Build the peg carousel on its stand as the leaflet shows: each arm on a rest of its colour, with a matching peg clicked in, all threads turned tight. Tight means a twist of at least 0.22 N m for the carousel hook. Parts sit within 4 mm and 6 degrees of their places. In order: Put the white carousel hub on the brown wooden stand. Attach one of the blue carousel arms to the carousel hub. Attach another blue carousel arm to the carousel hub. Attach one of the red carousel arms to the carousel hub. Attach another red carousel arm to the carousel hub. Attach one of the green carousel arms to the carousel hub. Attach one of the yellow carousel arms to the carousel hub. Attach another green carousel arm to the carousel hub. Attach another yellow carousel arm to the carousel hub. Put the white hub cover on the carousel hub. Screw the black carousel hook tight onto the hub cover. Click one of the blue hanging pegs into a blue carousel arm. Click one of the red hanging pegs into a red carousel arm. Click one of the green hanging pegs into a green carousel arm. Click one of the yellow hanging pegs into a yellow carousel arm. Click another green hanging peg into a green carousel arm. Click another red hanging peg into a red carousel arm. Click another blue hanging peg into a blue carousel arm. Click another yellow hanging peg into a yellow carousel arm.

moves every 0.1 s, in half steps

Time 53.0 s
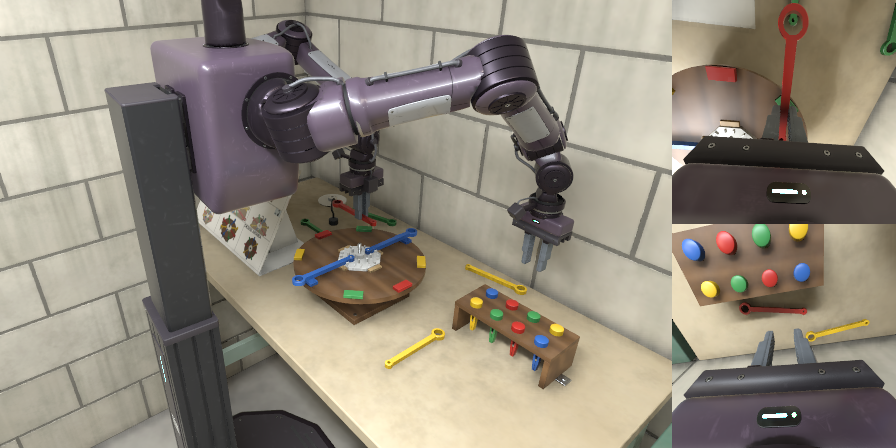C528 R610645479500600500445500583028e561533435 L517646539500600500579500562011e473542589

L442474407
L444488413
L450500422e534508469
L466514448
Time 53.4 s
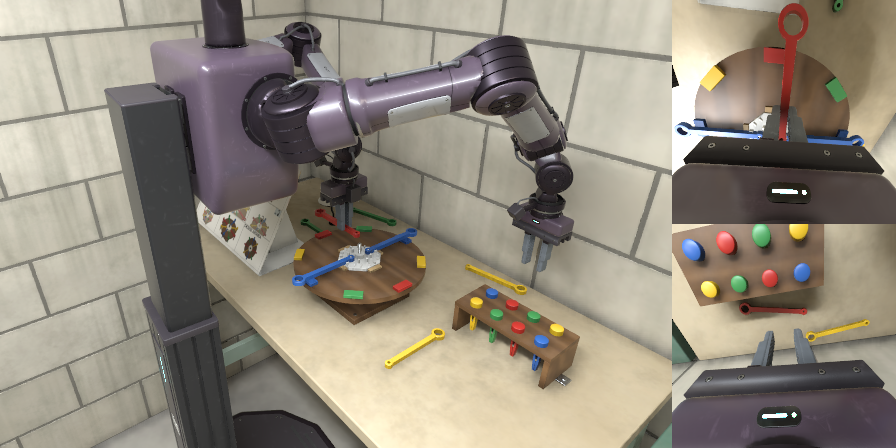C528 R610645479500600500445500583028e561533435 L507644521500600500579500561011e480543583

L482524474
L490522490
L494514499
L497508502
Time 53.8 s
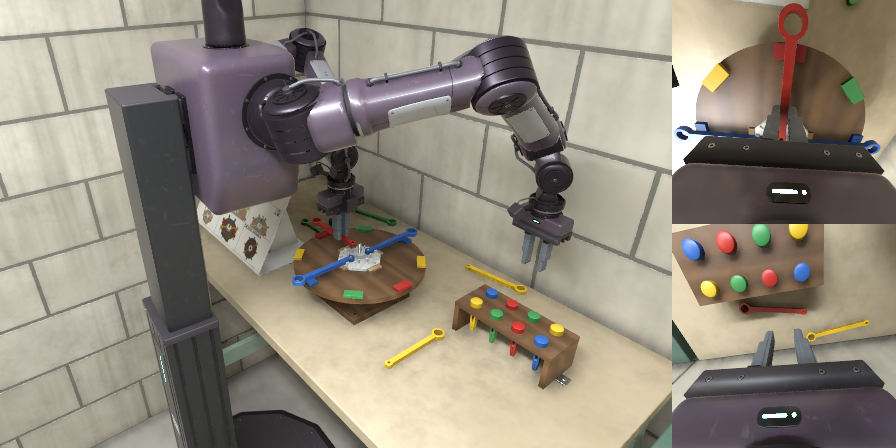C528 R610645479500600500445500583028e561533435 L505649519500600500579500562011e482546581

L498504501
L497502500500502500500
hold
hold
hold
